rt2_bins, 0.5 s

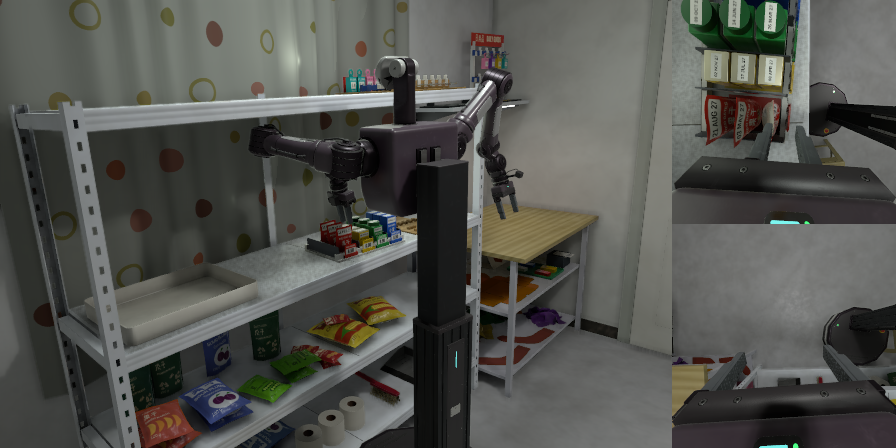R 71 -591 126, -28 -10 -95, -20 98 -4, 110. L 372 8 156, 2 -22 -97, -100 -7 -1, 32. Base. Camera -1126 1115 633, 79 -56 -26, -59 -81 -5

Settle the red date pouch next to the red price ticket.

0 128 127 128 128 128 128 0 144 128 127 127 129 128 181 128 128 128
